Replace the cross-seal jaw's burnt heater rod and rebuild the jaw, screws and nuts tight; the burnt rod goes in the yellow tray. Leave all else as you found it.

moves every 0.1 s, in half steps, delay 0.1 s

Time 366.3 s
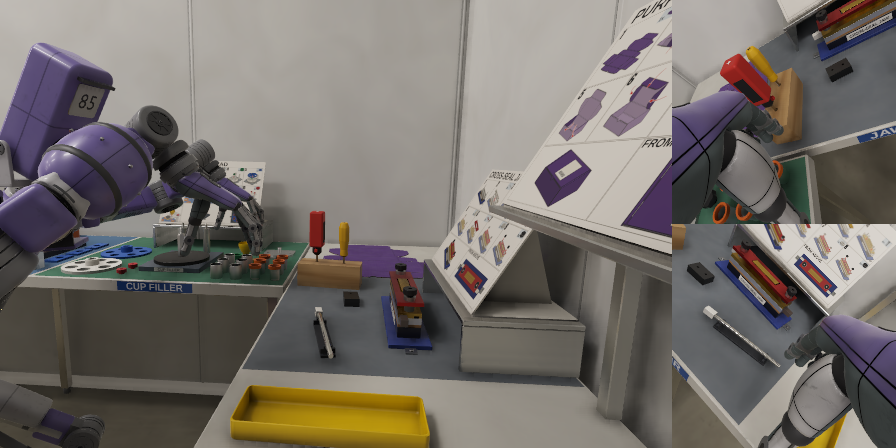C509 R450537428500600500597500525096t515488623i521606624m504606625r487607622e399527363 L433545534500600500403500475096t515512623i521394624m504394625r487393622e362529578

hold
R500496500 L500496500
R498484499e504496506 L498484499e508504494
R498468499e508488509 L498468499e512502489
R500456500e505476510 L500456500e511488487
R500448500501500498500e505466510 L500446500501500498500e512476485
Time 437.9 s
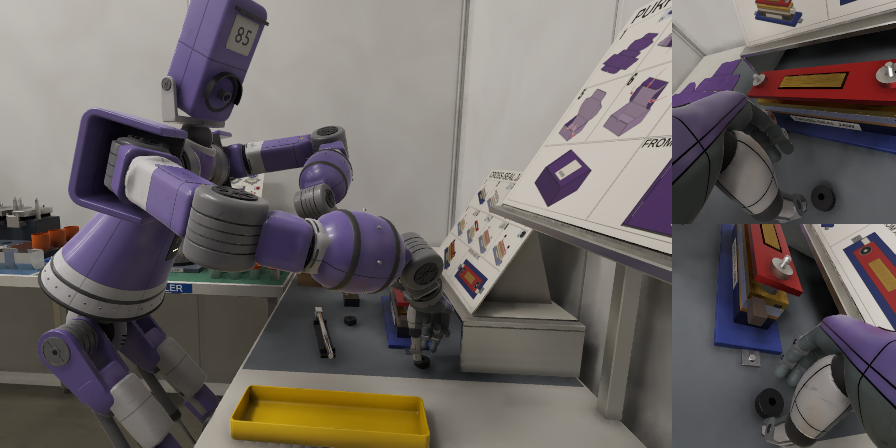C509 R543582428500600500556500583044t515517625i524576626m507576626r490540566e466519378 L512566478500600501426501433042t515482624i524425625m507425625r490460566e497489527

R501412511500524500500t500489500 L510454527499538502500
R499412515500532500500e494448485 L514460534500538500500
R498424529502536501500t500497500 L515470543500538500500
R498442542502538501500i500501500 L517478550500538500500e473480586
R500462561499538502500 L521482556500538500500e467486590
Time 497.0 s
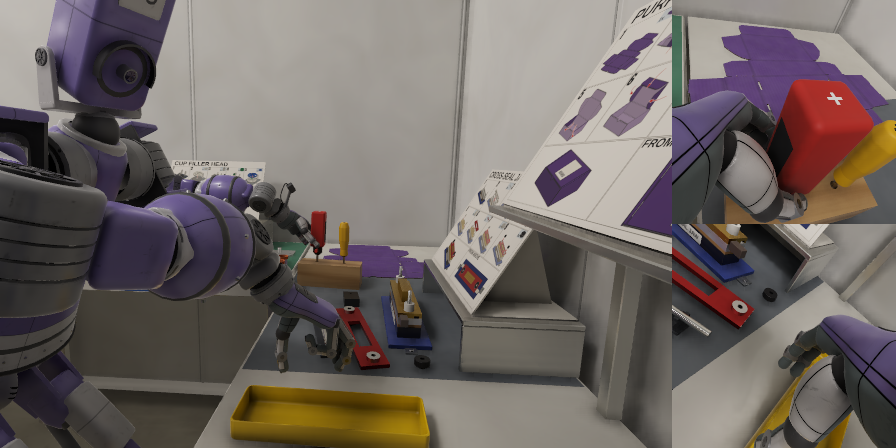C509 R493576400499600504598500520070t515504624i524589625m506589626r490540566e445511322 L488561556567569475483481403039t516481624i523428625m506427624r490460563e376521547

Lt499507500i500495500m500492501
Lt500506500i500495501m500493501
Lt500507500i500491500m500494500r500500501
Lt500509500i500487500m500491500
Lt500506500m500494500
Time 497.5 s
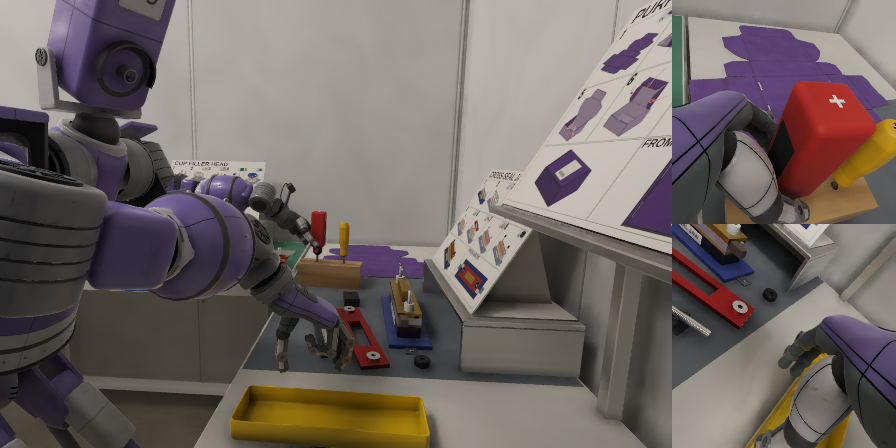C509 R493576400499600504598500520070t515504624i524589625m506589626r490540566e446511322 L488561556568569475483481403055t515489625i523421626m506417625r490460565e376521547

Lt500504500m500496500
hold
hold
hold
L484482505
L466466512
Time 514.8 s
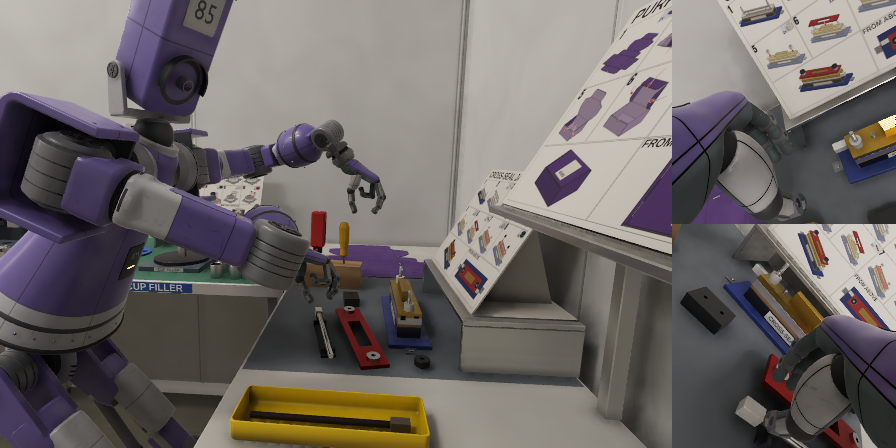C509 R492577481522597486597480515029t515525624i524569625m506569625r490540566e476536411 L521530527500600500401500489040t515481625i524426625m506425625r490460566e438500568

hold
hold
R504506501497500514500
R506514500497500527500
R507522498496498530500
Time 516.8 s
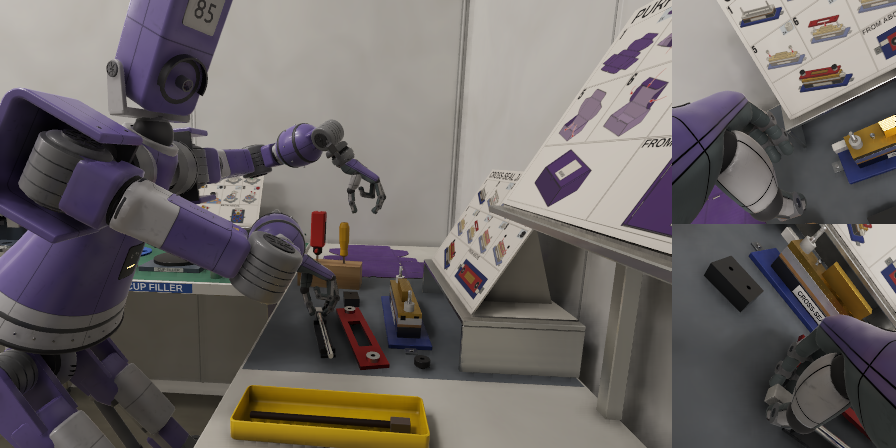C509 R492586482503599483599500514013t515532625i524560626m506560626r490540566e473541411 L521530527500600500401500489040t515481625i524426625m506425625r490460566e438500568

Rt504535483i497485493m499484491r500500497
R500496500t507547471i496479489m499478487
R500476500t507545472i496478489m499478487r500500497
R501454498t507544473m499477487r500500497e512476502
R503444492500506500500t507543474i496477489e518466502
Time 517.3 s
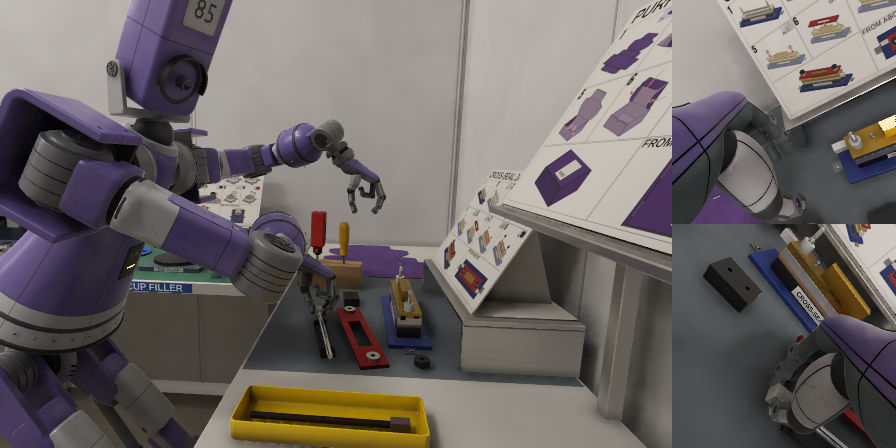C509 R492584482503598483599500514009t515535624i523559625m505559625r490540563e473540411 L521530527500600500401500489040t515481625i524426625m506425625r490460566e438500568

R508444484499514502500r500500497e523452501
R512466472499526502500e522452497
R517486462498534499500m499476486r500501497e520454492
R520502454498540499500e512470489
R522502455497540501500e506484487
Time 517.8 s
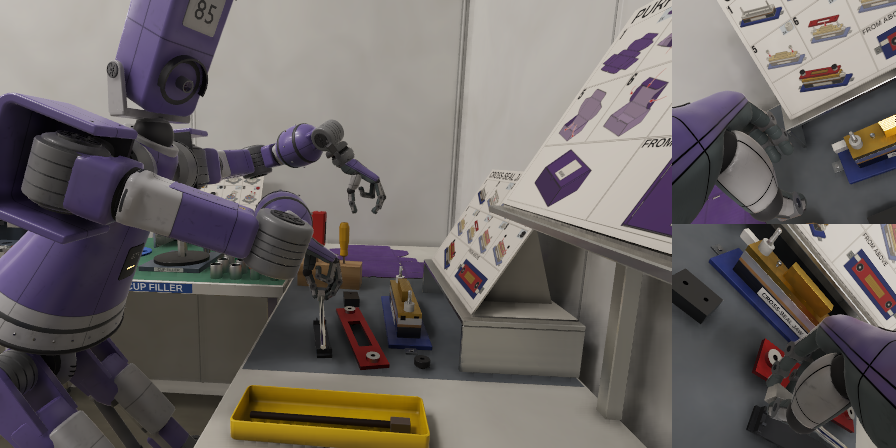C509 R494574477499599483600500498009t516535624i527558625m506560626r490541559e478530410 L521530527500600500401500489040t515481625i524426625m506425625r490460566e438500568

R519502456497540501500i492479490r500501498e505488491
R520504454497538501500e508482488
R520504454498538499500e511472487
R520504454498540499500e511466487
R519502456500540500500e509470486
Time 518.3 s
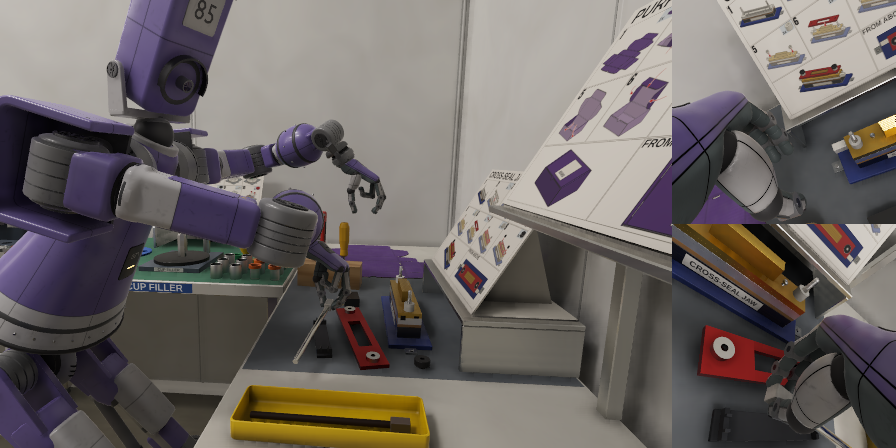C509 R499575465493598484593500463009t515535624i527558625m508560626r490542556e481525407 L521530527500600500401500489040t515481625i524426625m506425625r490460566e438500568

R520502454499540502500e507474486
R517504455497538501500e507476486
R518504453497538501500e506478487
R520504454497540501500e505474485
R520502454500538500500e506466487
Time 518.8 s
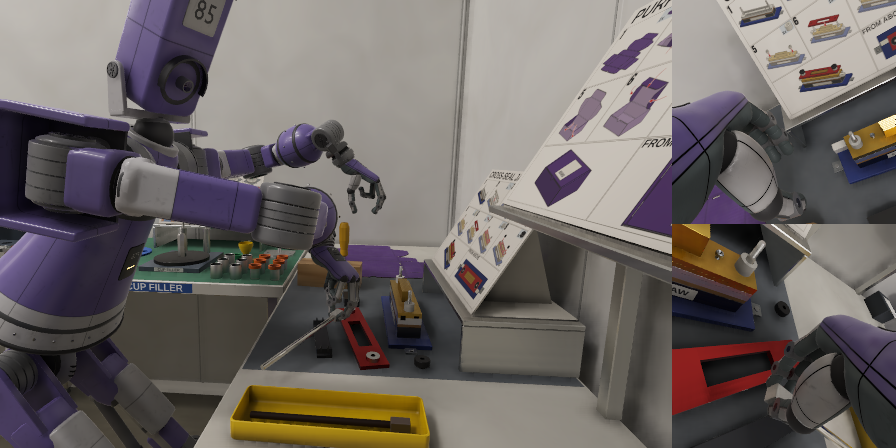C509 R503577453487598487574500433009t515535624i527558625m508560626r490542556e482518403 L521530527500600500401500489040t515481625i524426625m506425625r490460566e438500568

R517504455500538500500t508544473i492478489r500501500e505468485
R518504453499538502500e505468487
R520502454499540502500e504464493
R520502454499540502500e503464491
R520502454499540502500e501468490
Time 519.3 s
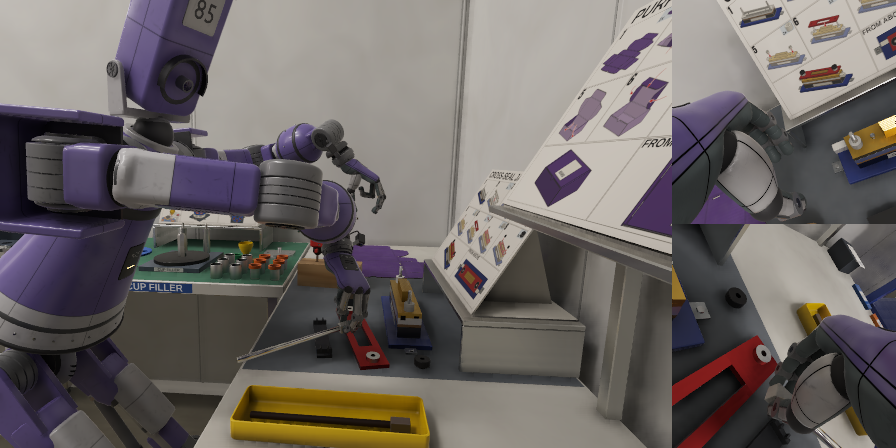C509 R508578441483598492546501411009t516535624i524559625m507559626r490543556e484509399 L521530527500600500401500489040t515481625i524426625m506425625r490460566e438500568

R519502451497540501500e500480487
R518502453497538501500e500496483
R518504453499538502500e500510477
R518504453500538500500e500510477
R519504451500540500500e499510478
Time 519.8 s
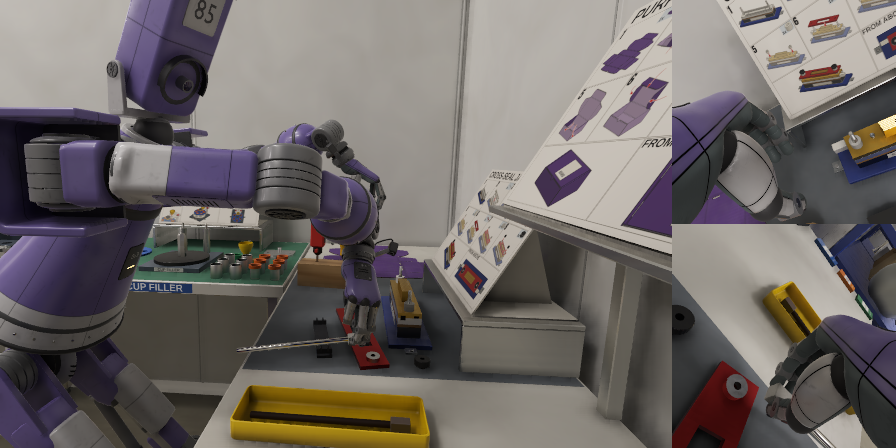C509 R513578429481598498512500401009t517535624i523559625m507559625r490543556e484506395 L521530527500600500401500489040t515481625i524426625m506425625r490460566e438500568

R518504453499538502500e498510480
R517504455499538502500e498510482
R517504455499538502500t505544474
R516502459500534500500
R509502474500522500500
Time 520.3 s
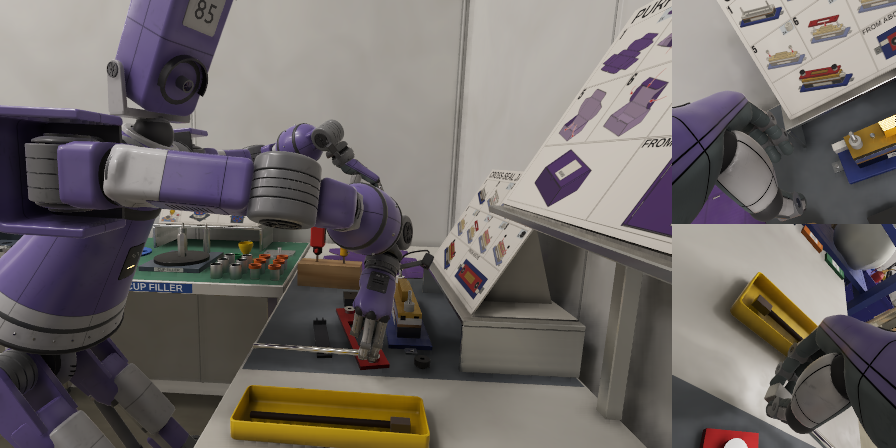C509 R517579417480598505477500403009t517535624i523559625m507559625r490543556e483509390 L521530527500600500401500489040t515481625i524426625m506425625r490460566e438500568

R503500491
hold
hold
R499510502500498500500
R499522502500496500500
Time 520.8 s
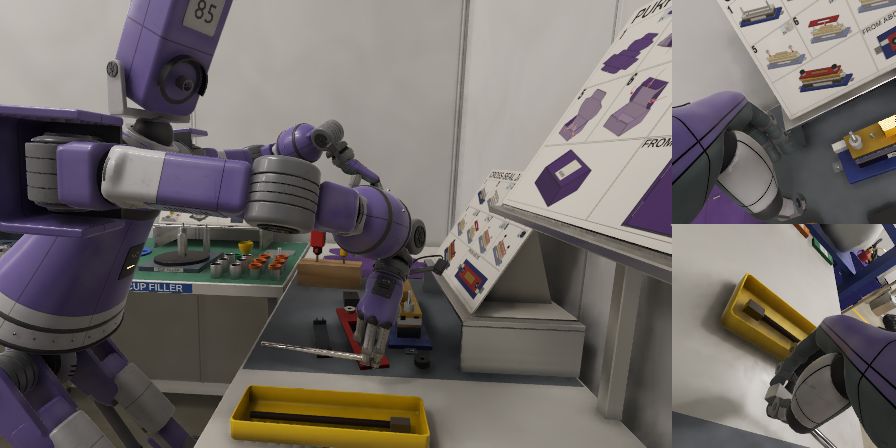C509 R518580414481598506468500405009t516535624i523559625m507559625r490543556e483510388 L521530527500600500401500489040t515481625i524426625m506425625r490460566e438500568

R500530500501494503500
R500528500
R500528500502496501500
R499524502501496498500t503534483i497482493m498482490
R499516502t501513496i499494498m499494497
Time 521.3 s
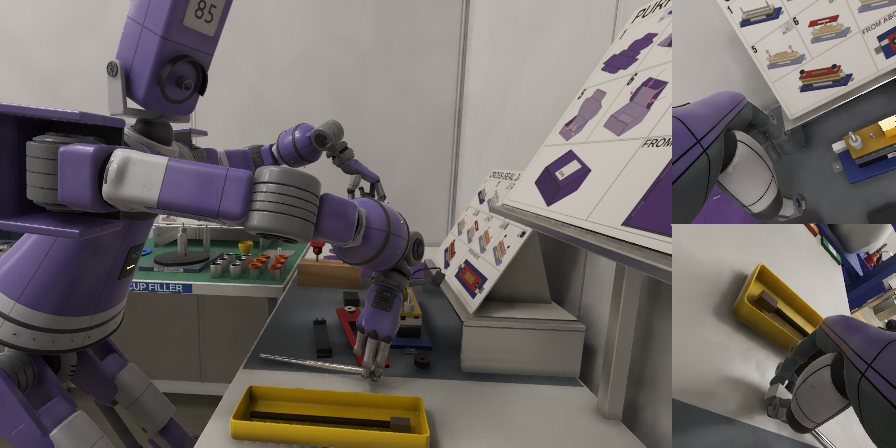C509 R518587414480598506471500404009t516535624i523559625m507559625r490543556e483514389 L521530527500600500401500489040t515481625i524426625m506425625r490460566e438500568

Rt500499500i500501500m500501500
Rt500499500i500501500m500501500
Rt500499500i500502500m500502500
Rt500499500i500502500m500502500
Rt500495500i500506500m500506500r500499502
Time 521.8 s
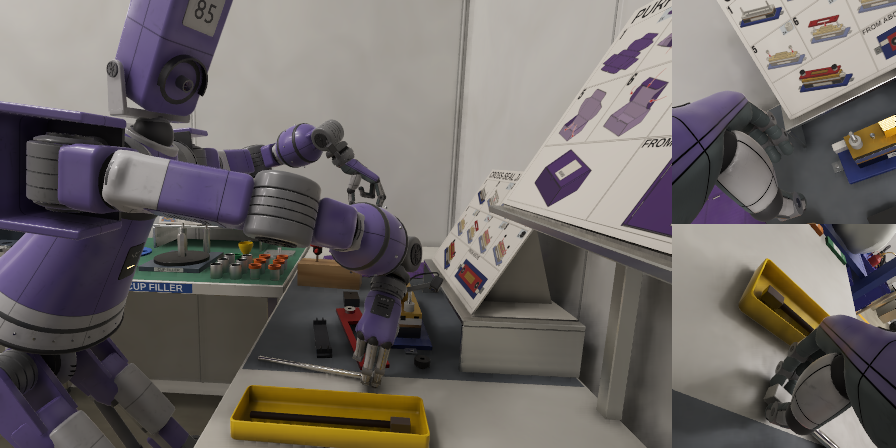C509 R518589414481598506472501404014t516532624i524561625m507561626r490543556e483515390 L521530527500600500401500489040t515481625i524426625m506425625r490460566e438500568

Rt499490500i500511500m500508500r500499505
Rt499493500r500497506
Ri500505500r500498507
R500498500m499501500r500499505
R500482500t500501500r500500504
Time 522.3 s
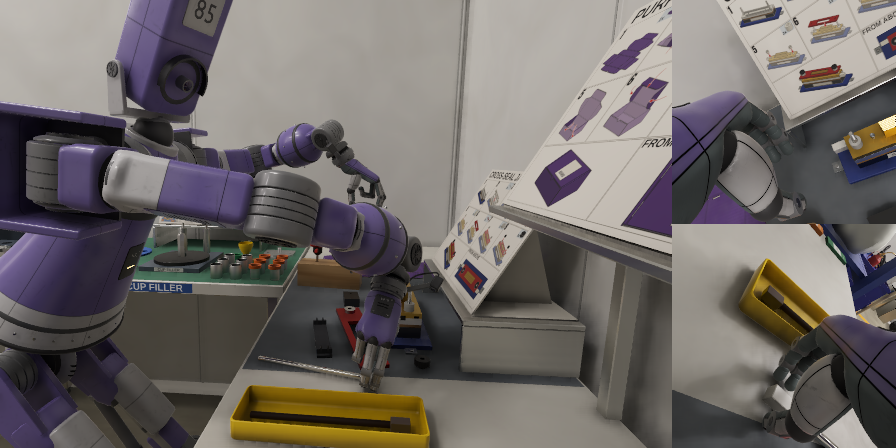C509 R518589414481598506472501404032t515524624i524572625m507569626r490540562e483515390 L521530527500600500401500489040t515481625i524426625m506425625r490460566e438500568

R500464500i500499500
R500456500i500498500
R500462500502492501500i500498500e500468487
R501476498509456499500e500464470
R501492498516418495500e494462445
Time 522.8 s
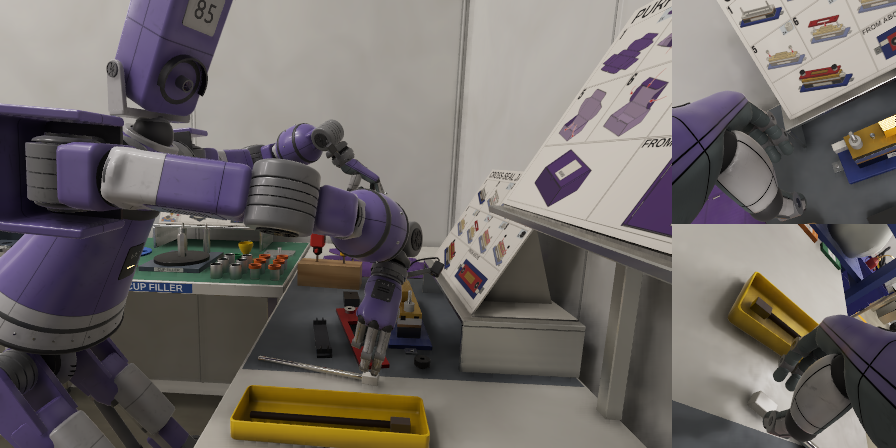C509 R518581414481598506474501403030t516524624i524570625m506569626r490540566e483510388 L521530527500600500401500489040t515481625i524426625m506425625r490460566e438500568

R498500499521398494500e487466428
R498500499521396494500
R500498500521392494500
R500500500522392493500e468476415
R500500500522394493500
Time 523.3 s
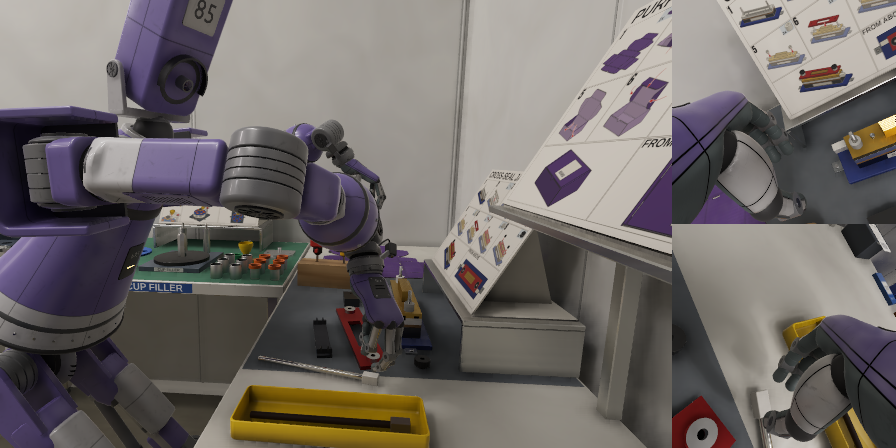C509 R518580414480598506556516418030t516525624i524570625m506569626r490540566e479502370 L521530527500600500401500489040t515481625i524426625m506425625r490460566e438500568

R500500500523392493500
R500500500523392495500e451502415
R501500498521398494500
R501500498521404494500e458500443
R501500498520414496500e473492467
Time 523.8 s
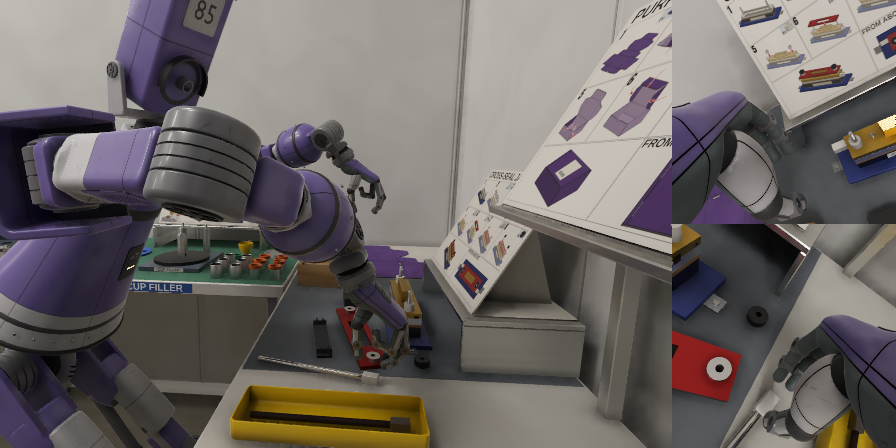C509 R518580414480598505598520502030t516525624i524570625m506569626r490540566e468500350 L521530527500600500401500489040t515481625i524426625m506425625r490460566e438500568

R503500499518424496500
R504500499516430495500
R504500499514434496500e491544489
R504500499514430496500e492572493
R501502498516422495500e495594502
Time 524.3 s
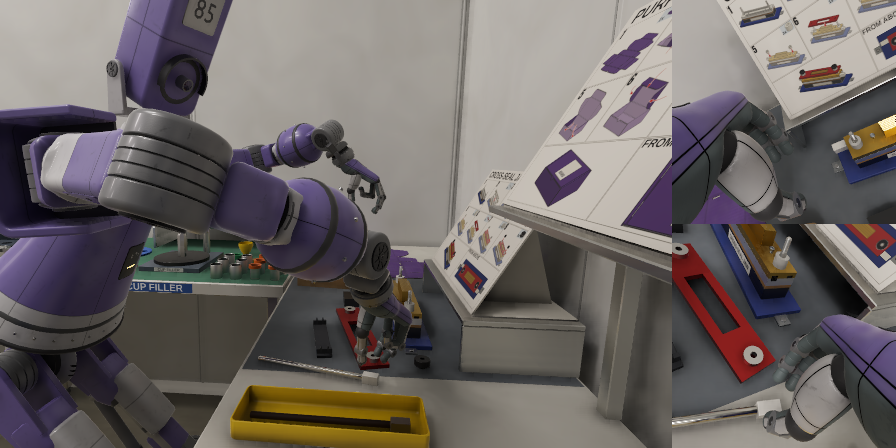C509 R518579414481598506573511567030t516525624i524570625m506569626r490540566e463503344 L521530527500600500401500489040t515481625i524426625m506425625r490460566e438500568

R501502498519416494500
R499500497520442490500
R499496497524474487500
R496496492524500487500
R496496492524506487500
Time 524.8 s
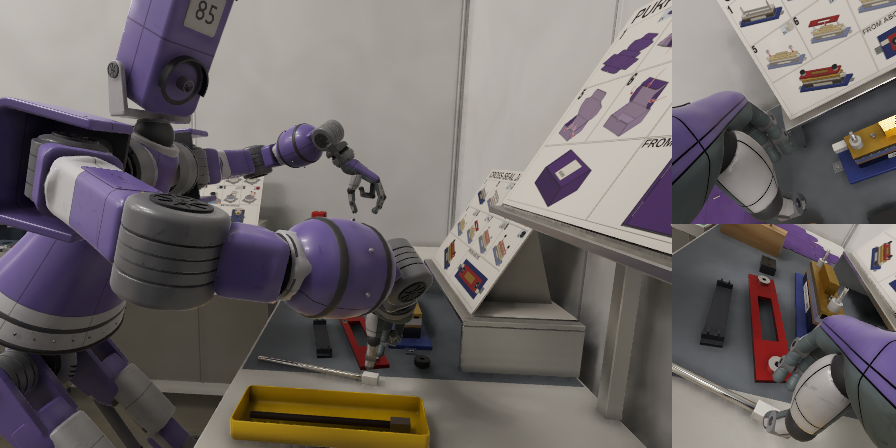C509 R518579414484598512529493595030t516525624i524569625m506569626r490540566e461519345 L521530527500600500401500489040t515481625i524426625m506425625r490460566e438500568

R497498497518504491500
R498500499508502496500
hold
hold
R500520500 L508512482500502500500t500499500m500501500
